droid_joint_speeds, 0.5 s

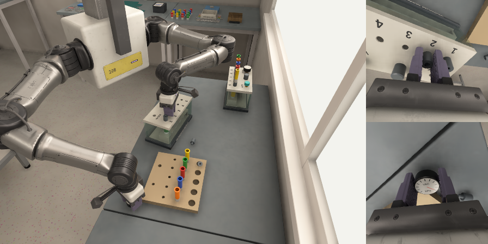R joints 97 52 -120 94 -87 66 -50, 541 -345 30, 0 0 -100, -100 -1 0, 39. L joints 88 16 -89 114 89 -91 -54, 398 -17 143, -1 0 -100, 48 -87 0, 18. Torso joints 321. Base. Camera 928 -518 739, -50 55 -67, 74 68 1

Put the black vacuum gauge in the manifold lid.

[0.00, 0.00, 0.00, 0.00, 0.00, 0.00, 0.00, 0.62, -0.04, 0.00, -0.03, 0.00, -0.05, 0.02, 0.00, 1.00, 0.000, 0.000, 0.000, 0.000]
